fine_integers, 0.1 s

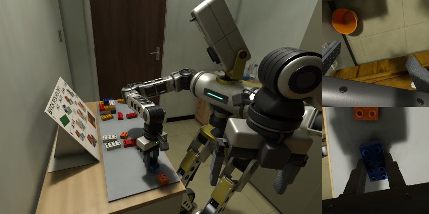R 381 -39 844, 0 0 -100, 99 12 0, 30. L 400 300 1075, 0 0 -100, -75 66 0, 110. Base. Camera 677 380 1331, -55 -71 -43, -81 59 6
38112,-3949,84369,20888,23460,13,3033,39962,29989,107521,12845,-28618,-13,11000,0,0,0

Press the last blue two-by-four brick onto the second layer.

38126,-7386,86056,22655,21755,3,0,39946,29950,107533,12846,-28619,-18,11000,-3,-4,-1
